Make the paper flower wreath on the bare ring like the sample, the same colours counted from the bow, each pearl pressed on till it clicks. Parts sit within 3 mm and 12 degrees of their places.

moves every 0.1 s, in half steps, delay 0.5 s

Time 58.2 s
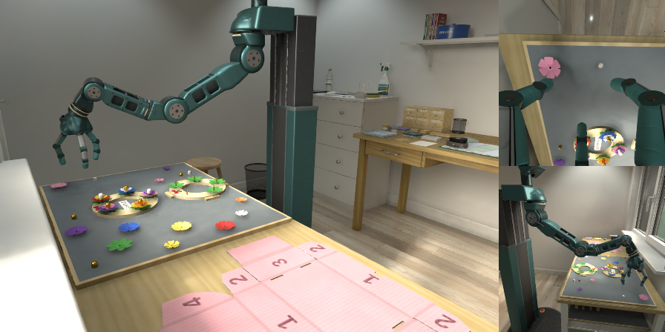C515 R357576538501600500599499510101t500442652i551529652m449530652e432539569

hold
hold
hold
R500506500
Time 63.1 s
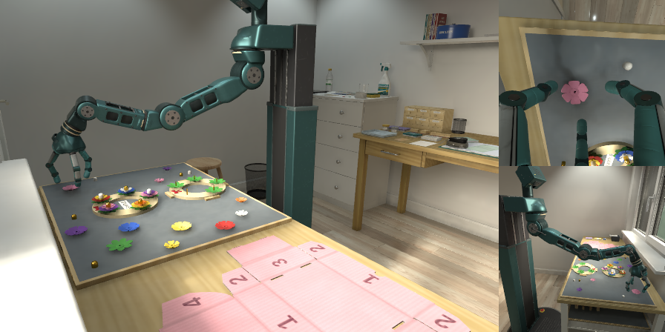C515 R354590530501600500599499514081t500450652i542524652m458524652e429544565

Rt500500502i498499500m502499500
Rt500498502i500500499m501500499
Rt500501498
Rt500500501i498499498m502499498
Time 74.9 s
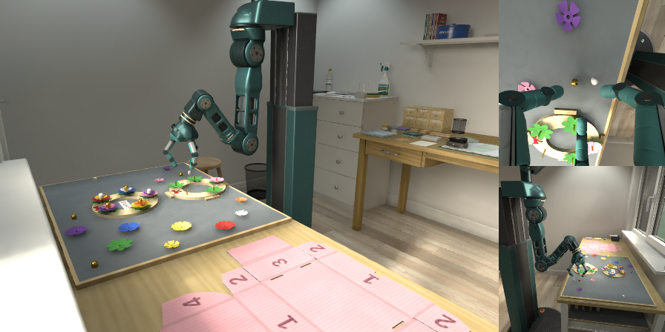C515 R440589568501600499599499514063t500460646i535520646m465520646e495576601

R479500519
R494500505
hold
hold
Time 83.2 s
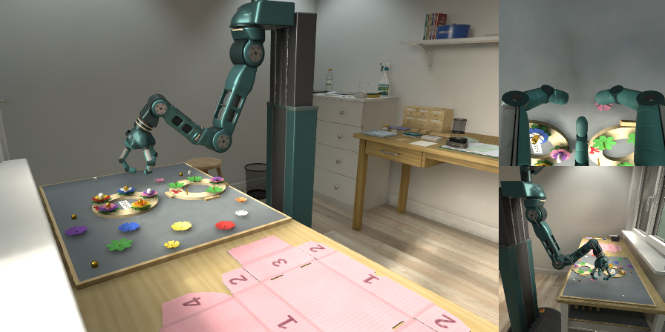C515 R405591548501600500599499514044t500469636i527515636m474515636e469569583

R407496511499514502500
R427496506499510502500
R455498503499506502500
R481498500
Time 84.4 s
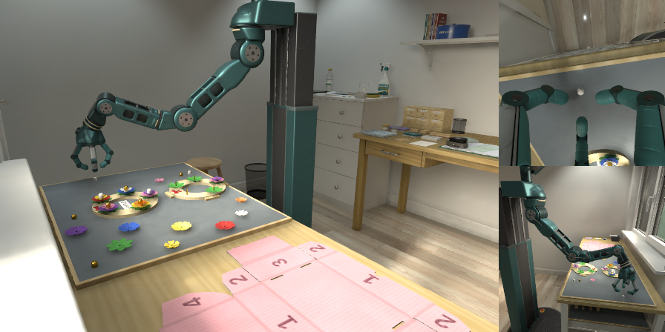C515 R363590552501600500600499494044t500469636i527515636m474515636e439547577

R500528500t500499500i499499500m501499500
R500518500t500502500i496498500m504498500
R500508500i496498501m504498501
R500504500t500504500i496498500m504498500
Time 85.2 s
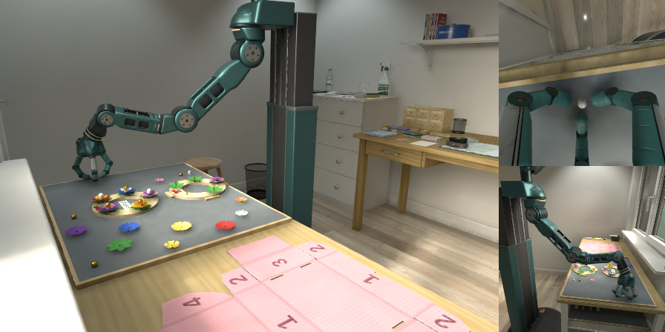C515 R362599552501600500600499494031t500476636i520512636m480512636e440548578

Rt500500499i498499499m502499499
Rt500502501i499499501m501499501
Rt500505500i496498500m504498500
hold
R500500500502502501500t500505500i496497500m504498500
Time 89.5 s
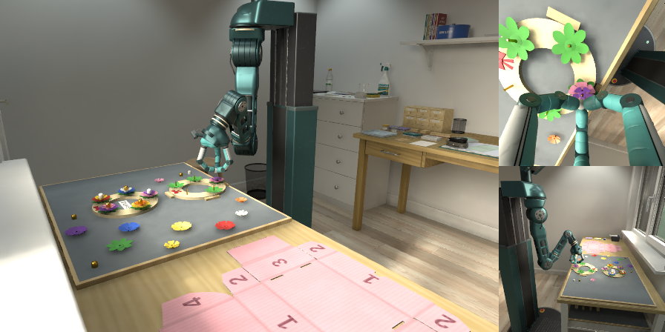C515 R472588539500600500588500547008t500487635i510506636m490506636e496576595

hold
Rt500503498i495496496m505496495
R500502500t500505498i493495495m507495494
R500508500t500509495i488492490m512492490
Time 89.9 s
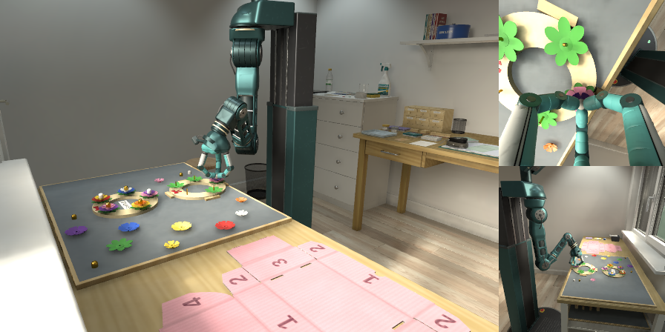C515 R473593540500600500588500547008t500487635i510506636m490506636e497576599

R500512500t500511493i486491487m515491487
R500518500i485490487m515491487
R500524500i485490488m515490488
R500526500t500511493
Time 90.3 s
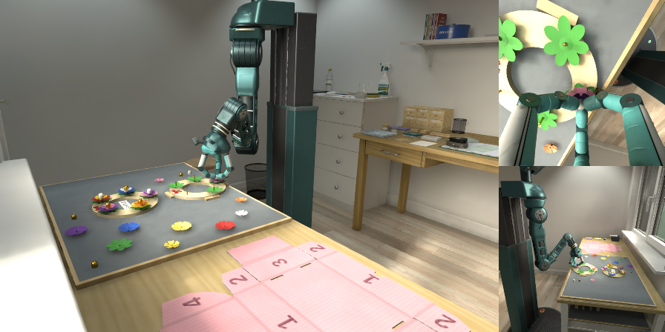C515 R473594540500600500588500547008t500487635i510506636m490506635e497576600

R500528500m515491489
hold
R500524500
R500512500
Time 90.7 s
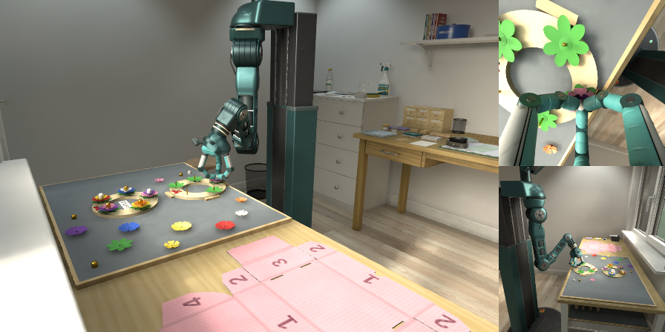C515 R473594540499600499588501547008t500487635i510506635m490506635e497576601

R500502500
R500496500
R500494500
R500494500
R500496500499500502500t500511491i484491486m515491486
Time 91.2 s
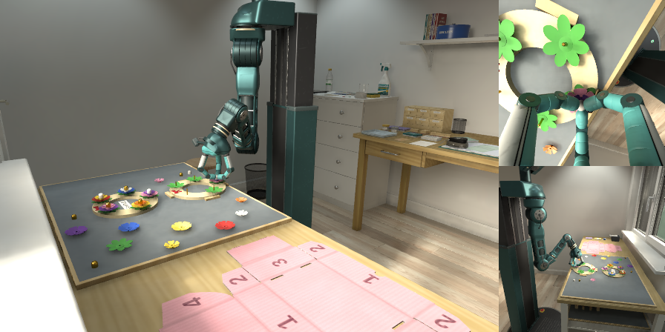C515 R473594540499600498588502547008t500487634i511506634m490506634e497576601

hold
hold
R500502500t500509494i488493490m512493490
R500504500t500503498i495497497m504497497
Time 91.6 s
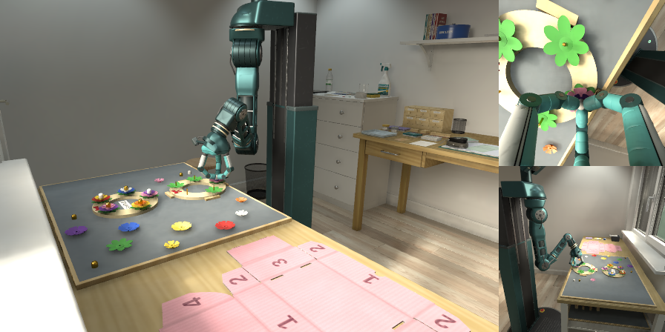C515 R473594540500600500588500547007t500487636i510506636m490506636e497576600

Rt500499500i501500500m499500500
Rt500498500
R500500500t500498500i502501500m498501500
R500498500t500497500i502501500m498501500
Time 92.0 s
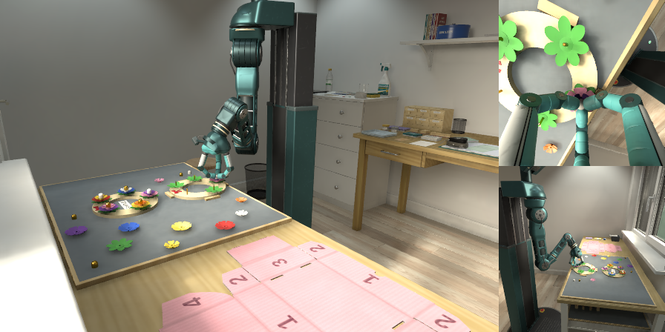C515 R473593540499600500588501547007t500487636i510506636m490506636e497576600

R500496500t500494500i506504500m494503500
R499490497t500489501i510506500m490506500
R497480489500498500500t500485502i514508500m486508500
R495472475500496500500t500486503i514508503m486508503
R491478447500490500500
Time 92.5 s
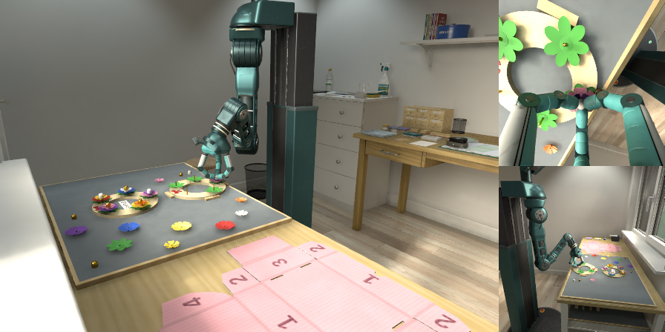C515 R473594540499600500588501547010t500485636i511506636m489506636e497576600

R485488420500486500500
R480496402500482500500
R480500397500480500500
R480502397500480500500
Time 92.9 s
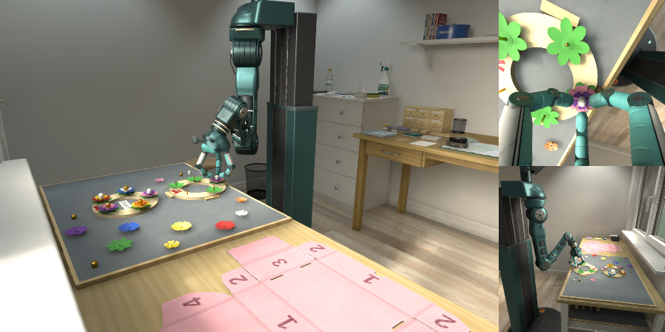C515 R472591539499600500588501548030t500475637i520511636m480511636e497576598

R482502398498482499500
R482502396498482499500
R480504395498480499500
R480504395498480499500
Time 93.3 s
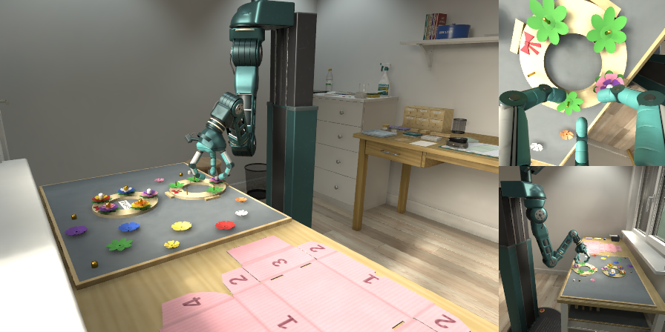C515 R470588524499600500583501556051t500466639i529517639m471517639e494574583

R480504397498480499500
R480502397498482499500
R480502397497482501500
R482502396497480501500
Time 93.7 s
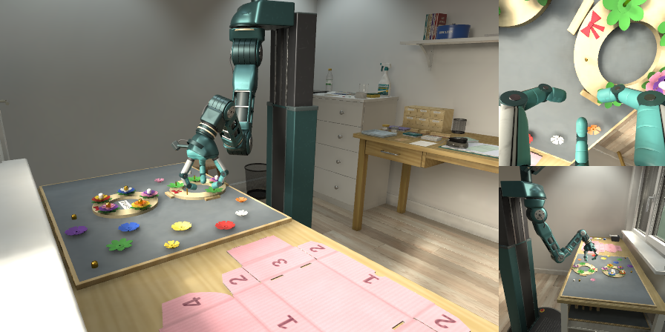C515 R466589503500600501575500566051t500466639i529517639m471517639e490568567

R483504400498480499500
R485502420498486499500
R488502444497490501500
R495502469
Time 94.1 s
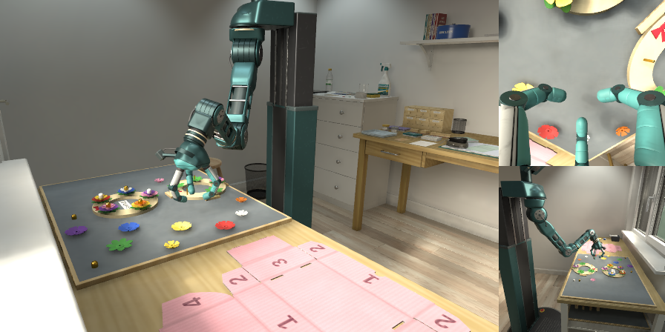C515 R461589481500600501565499576051t500466639i530517639m471517639e486558553

hold
R500500500498500499500
hold
hold
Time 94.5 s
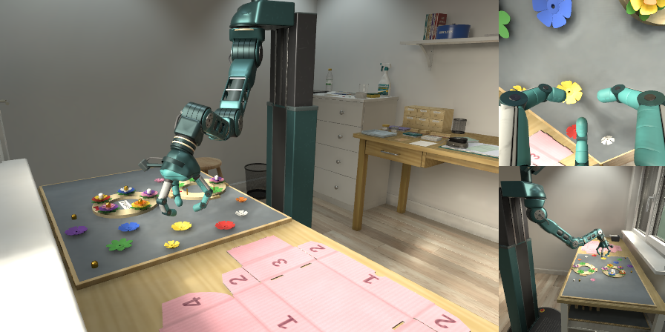C515 R458590461500600502554498584051t500466639i530517639m471517639e482544538

R503516499
R505530497
R507534498
R503528499
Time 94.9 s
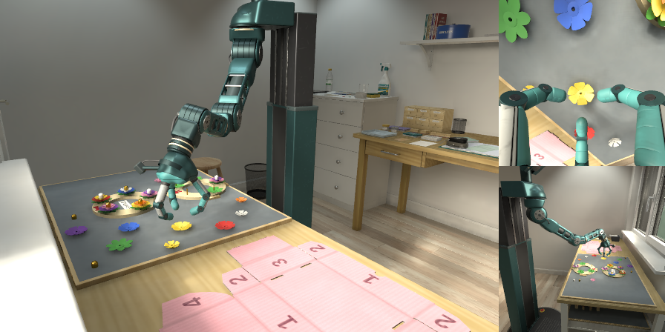C515 R457590457500600501552500585051t500466639i530517639m471517639e481541536

R500522500
R500516500
R500510500
hold
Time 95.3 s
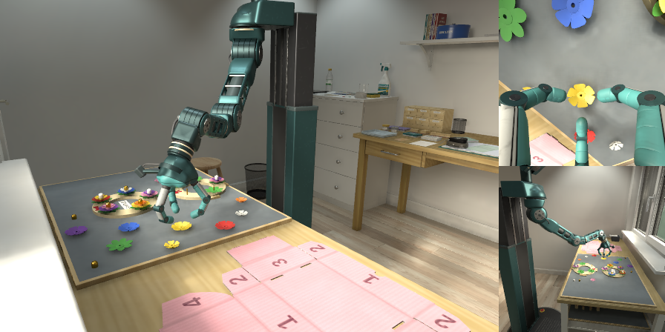C515 R457593457500600500552500585051t500466639i530517639m471517639e482541536

hold
R500498500
hold
hold
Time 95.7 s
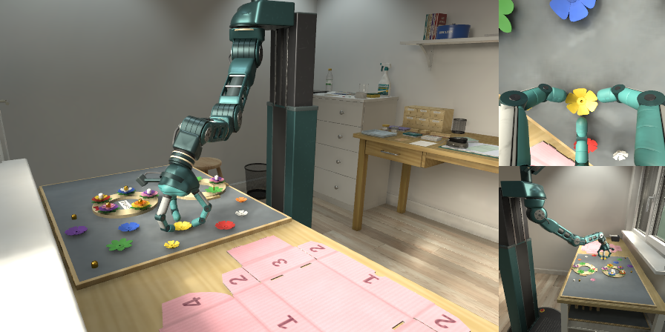C515 R458598457500600500552500585051t500466639i530517639m471517639e482541536

R500502500500498500500t500506497i495497497m505497497
Ri491495497m509495497
Rm508495498
Rt500497501i499499499m501500499
R500502500t500498501i499499499m501499499
Ri499499498
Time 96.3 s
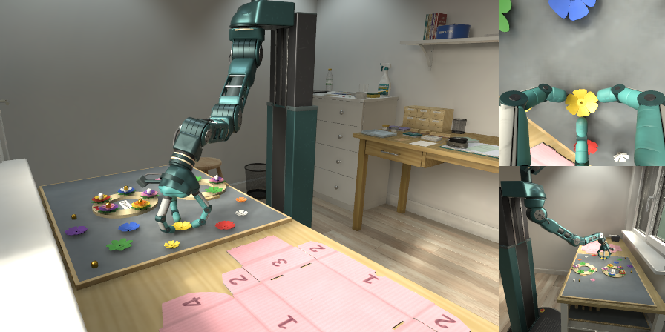C515 R458598457500600500552500585051t500466639i529517639m471517639e482541536

R500498500
R499496502
R500486506498502499500
R503474516498504499500
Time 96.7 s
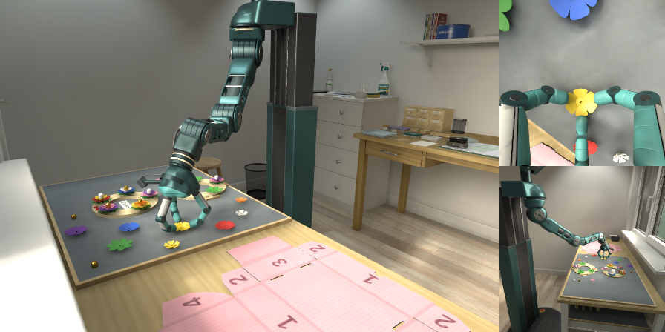C515 R458599457500600500552500586042t500469637i524514637m476514637e482541536

R510464541500508500500t500501498m502499499
R516460570502514501500
R523472595502520501500
R525488606500522500500i498499500
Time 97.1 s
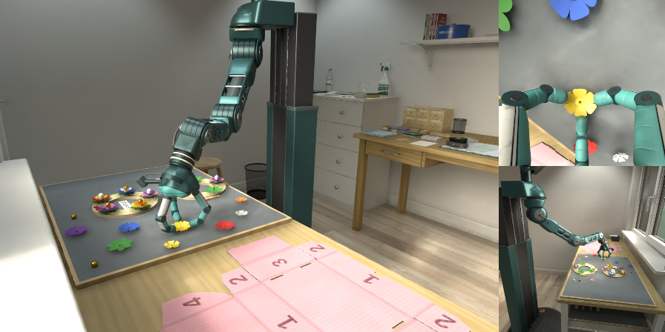C515 R458598457500600500552500586042t500468638i524514636m476514637e482541536

R526498611503522499500
R524498610503522499500
R526498611503524499500
R526498611502524501500
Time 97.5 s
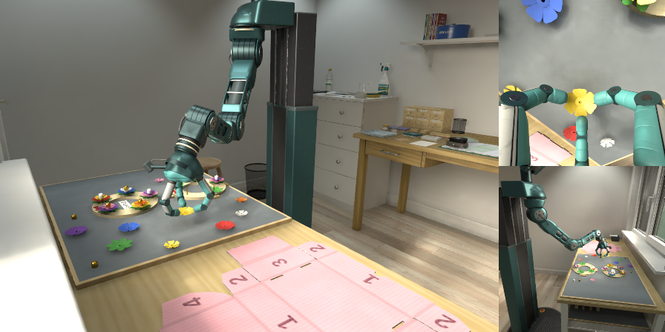C515 R460591467500600499558501581042t500468637i524514636m476514636e484549542

R526496611502524501500
R524494606503522499500
R519492586503518499500
R514492563503512499500
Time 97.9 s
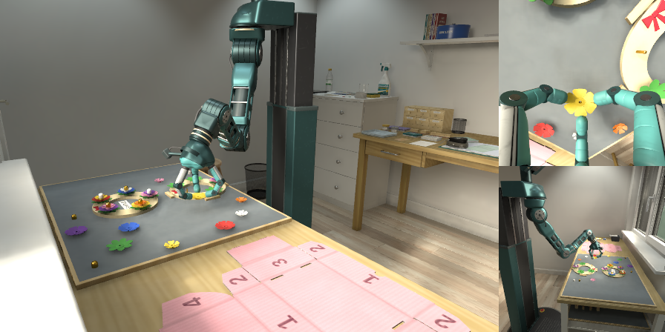C515 R465590490500600499570501571042t500468637i524514637m476514636e488563558

R508496534502508501500
hold
hold
R500500500503500499500
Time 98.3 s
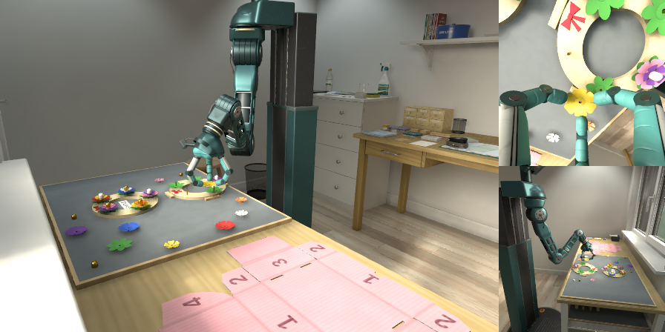C515 R471588512500600498581501559042t500468637i524514637m476514636e493571573

hold
hold
R501506503
R503512505
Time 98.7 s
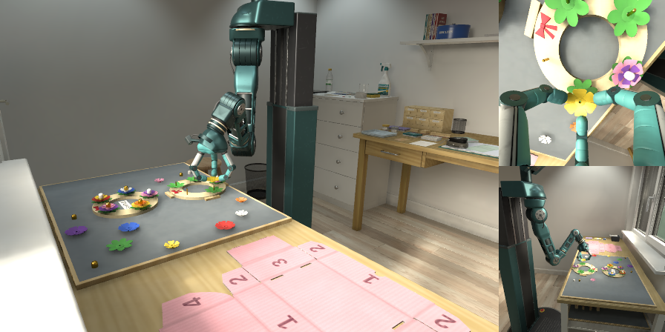C515 R472588518500600499584501555042t500468637i524514637m476514636e494572579

R503514503
R502514501
R500514500
R500516500
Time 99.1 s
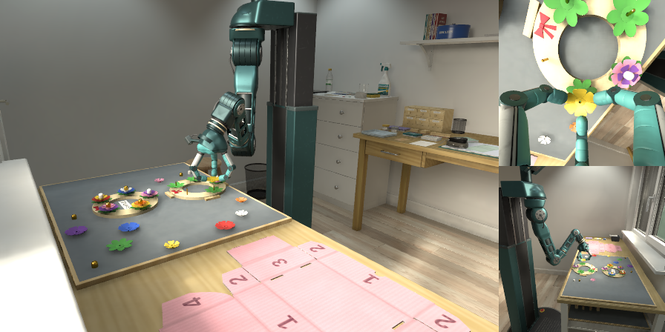C515 R472588518500600500584500555042t500468637i524514637m476514636e494572578

R500520500
R500524500
R499516502
hold
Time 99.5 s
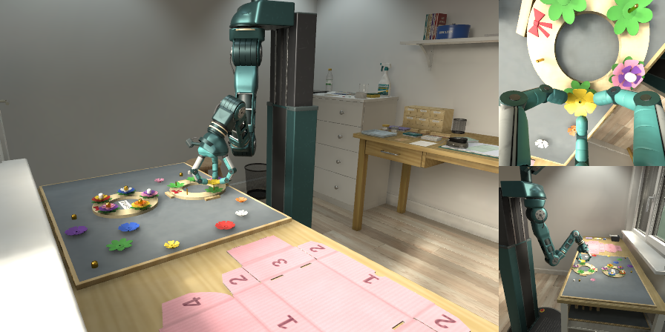C515 R473591519500600500584500555042t500468637i524514637m476514636e494573580

R500500500
hold
Rt500501500m501499499
Rt500501500i499500500m501500500
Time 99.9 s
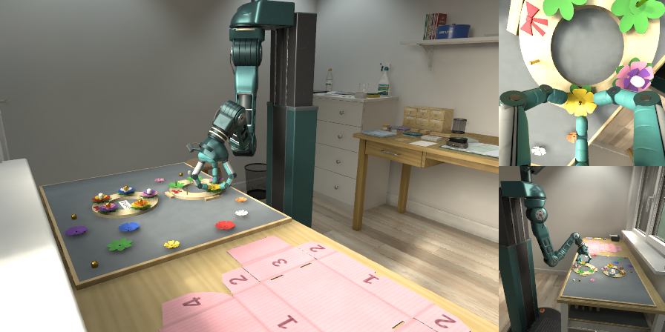C515 R473595519500600500584500555042t500468637i524514637m476514636e495574583

Rt500500501i501500500m499500500
Rt500499501i501501500m499501500
Rt500497504i502501500m498501500
Ri503502500m497502500
Rt500492511i509505510m491505510
Rt500495508i509505510m491505510
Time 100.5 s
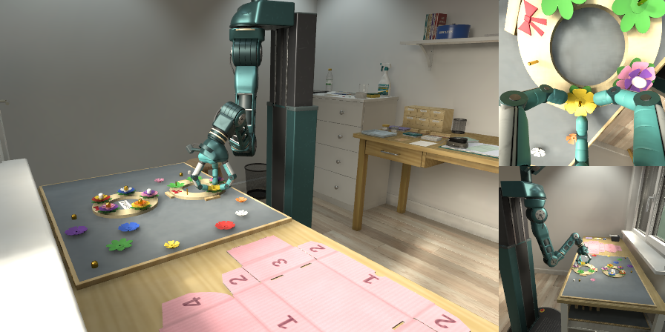C515 R473595519500600500584500555042t500468637i524514637m476514636e495574583

Rt500495505
Rt500499500
Rt500500499
Rt500499500
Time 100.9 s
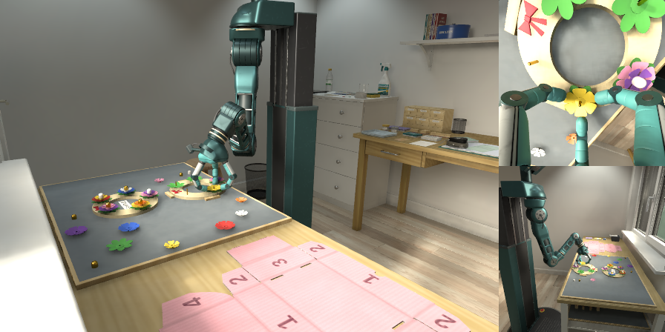C515 R473595519500600500584500555047t500465641i526515637m474515637e495574583

Rt500501499
R498496499t500500499
R497492497t500501499
R502480494
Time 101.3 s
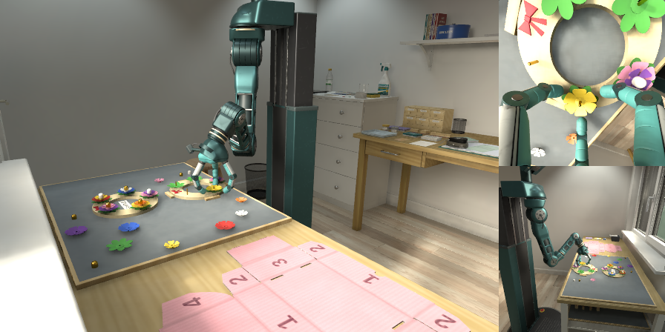C515 R473595519500600500584500555063t500460648i535520647m465520646e495574583

R512472489500502500500
R537476476500504500500
R561488460500506500500
R577496449500508500500
